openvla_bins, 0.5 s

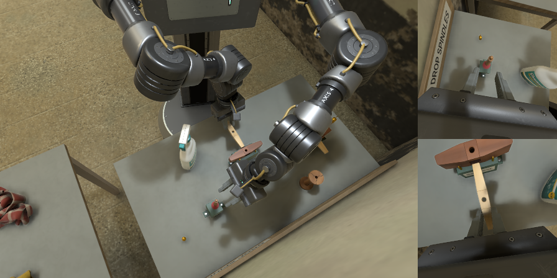R 75 -55 906, 9 58 81, -87 44 -22, 19. L 51 167 705, -50 54 68, -43 -83 36, 36. Base. Camera 1604, 2 -40 -92

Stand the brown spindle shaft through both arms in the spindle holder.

134 137 124 128 128 128 0 108 141 132 128 128 128 84 128 128 128
